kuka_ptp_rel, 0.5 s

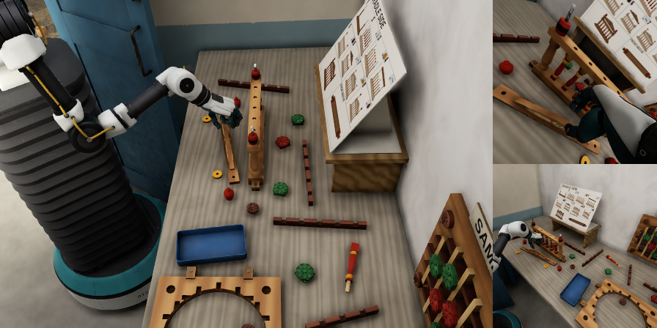R joints 5 16 101 -1 -72 28, 468 -356 101, 1 -1 -100, 91 -41 1, 30, tips 15 24 124, 24 70 125, 6 69 125, -10 41 66, -21 39 60. Torso joints 448. Base. Camera 13 -1303 1024, 33 60 -73, 84 -54 -6

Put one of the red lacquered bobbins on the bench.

PTP_REL {A1 4.16, A2 1.97, A3 6.02, A4 10.62, A5 -6.98, A6 -13.16}
GRIP(40.1)
SET_thumb({thumb_x 0.0, thumb_y -2.6, thumb_z 0.0})
SET_index({index_x 0.0, index_y 2.5, index_z 0.0})
SET_middle({middle_x 0.0, middle_y 2.6, middle_z 0.0})
